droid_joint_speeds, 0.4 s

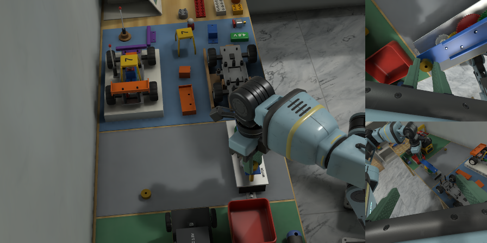R joints 108 30 -30 123 -82 80 16, 409 -38 1157, 15 87 -48, 97 -22 -10, 110. L joints -27 104 59 113 -84 91 7, 432 426 880, -6 4 -100, -46 -89 -1, 24. Torso joints 329. Base. Camera 373 1171 1887, 19 -63 -75, -97 -23 -5

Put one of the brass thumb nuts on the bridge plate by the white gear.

[0.00, 0.00, 0.00, 0.00, 0.00, 0.00, 0.00, 0.00, -0.14, -0.02, 0.12, 0.00, -0.04, 0.01, 0.00, 0.91, 0.001, 0.000, 0.000, 0.000]
